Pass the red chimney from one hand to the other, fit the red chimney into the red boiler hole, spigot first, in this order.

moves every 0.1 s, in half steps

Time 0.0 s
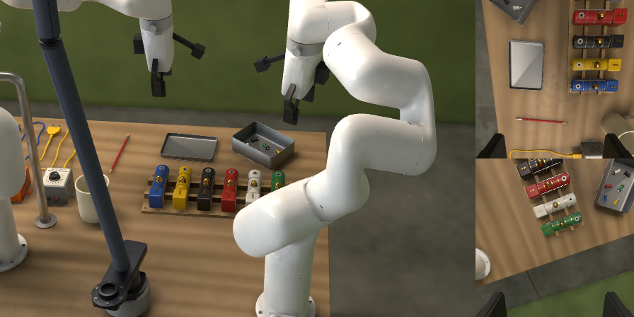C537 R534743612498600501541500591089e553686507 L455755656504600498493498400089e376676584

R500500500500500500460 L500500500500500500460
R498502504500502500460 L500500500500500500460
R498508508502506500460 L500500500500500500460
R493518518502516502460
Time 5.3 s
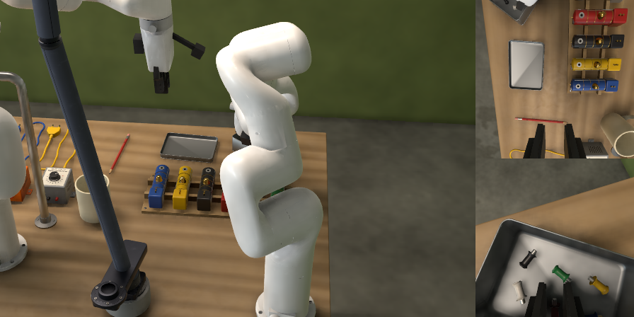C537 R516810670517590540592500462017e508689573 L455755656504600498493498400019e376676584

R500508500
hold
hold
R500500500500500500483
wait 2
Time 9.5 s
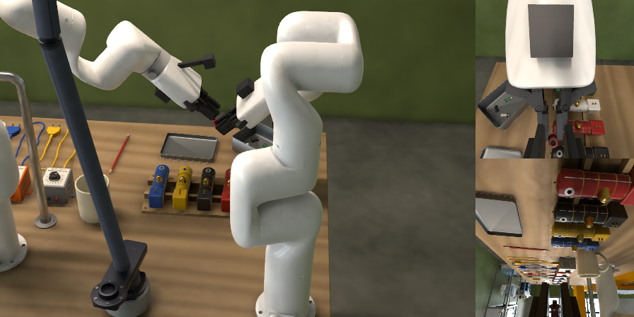C537 R492773640426568502499501400011e527676548 L486761639573568497496500400019e374676579

hold
hold
R498500500
hold
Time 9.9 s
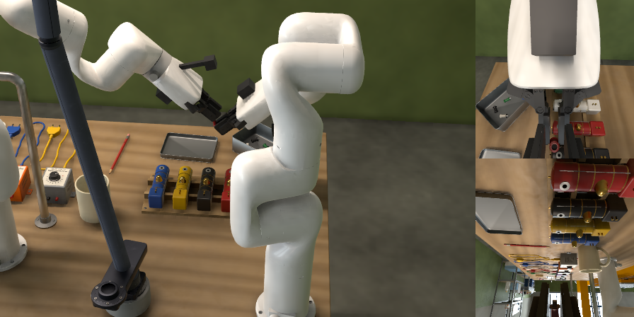C537 R491772639425566503497500400011e528676547 L486762639573568497496500400019e375676579

hold
R500500500
L500502500
L500508500502498500500
L498516500
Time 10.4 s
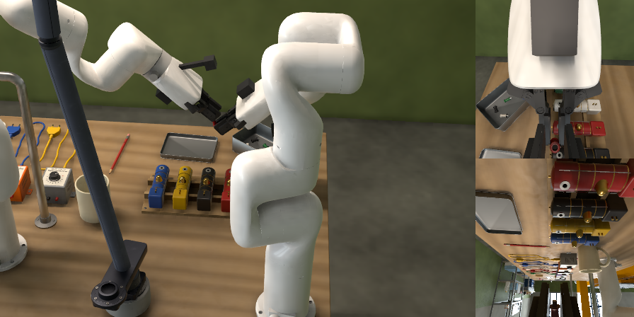C537 R491772639425566502497500400011e528676547 L486762639573568498497500400019e375676579

L500518500502498498500
L502516502
L504510500
hold
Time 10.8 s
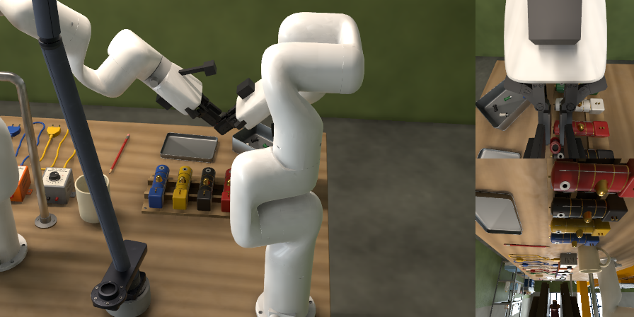C537 R491772639425566502497500400011e528676547 L486765639574568499498501400019e376676581

hold
hold
L498500500500500500481
hold
hold
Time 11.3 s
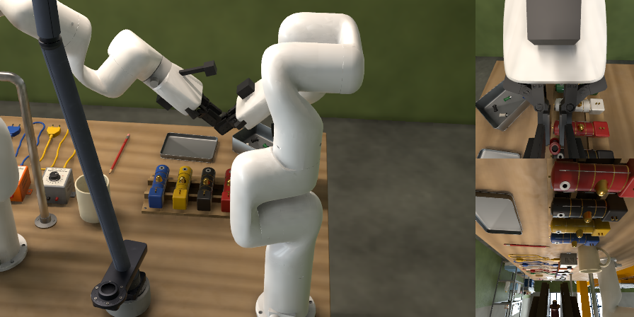C537 R491772639425566502497500400011e528676547 L486765639574568499498501400019e376676580

hold
hold
hold
hold
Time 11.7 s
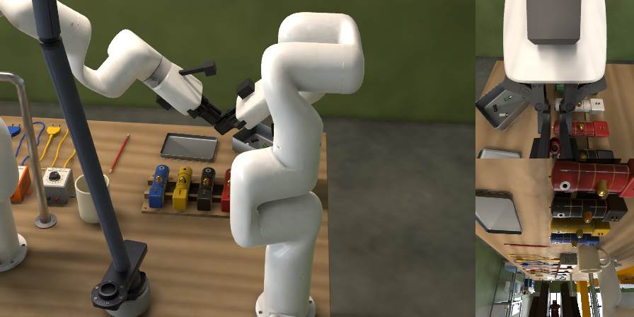C537 R491772639425566503497500400011e528676547 L486765639574568499498501400009e376676580

hold
hold
hold
R500500500500500500515
hold
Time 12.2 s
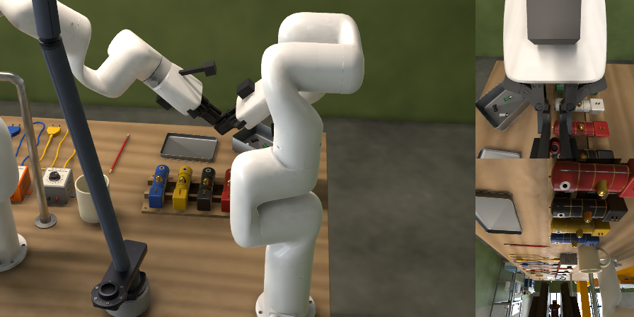C537 R491772639425566503497500400013e528676547 L486765639574568499498501400009e376676580

hold
hold
hold
hold
R504498500
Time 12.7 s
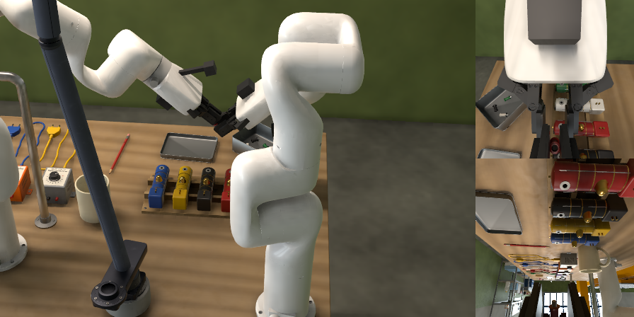C537 R491772639425566503497500400026e528676547 L486765639574568499498501400009e376676580

R512496499
R528488499502502498500
R546478500504506494500
R556470503509510488500 L502502500500498502500
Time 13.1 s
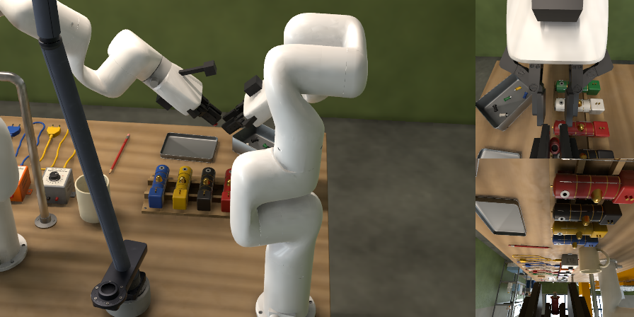C537 R498770639427568506494502400026e529676545 L486765639574568499498501400009e376676580

R558468507513516481500 L504504500500494504500
R552466508515520475500e524498425 L508510496498488506500
R550466506517522473500 L512518495498480508500
R550464508519522473500 L516526495495474512500
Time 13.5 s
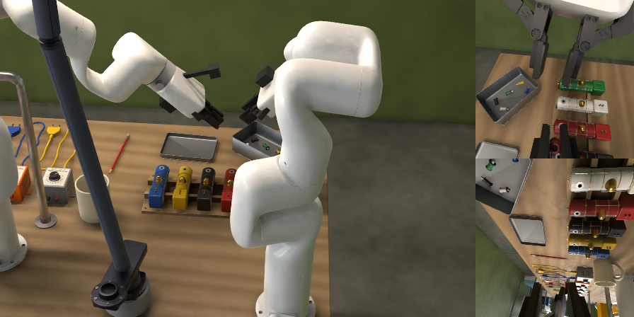C537 R508763641440577522482515403026e533675531 L488768639570571505507499400009e378676581

R550466508519522471500 L518530495495468514500
R548466508517522473500 L516530497495464516500
R546468506517520473500 L518530493495466514500
R544468506515520475500 L518526497497468512500
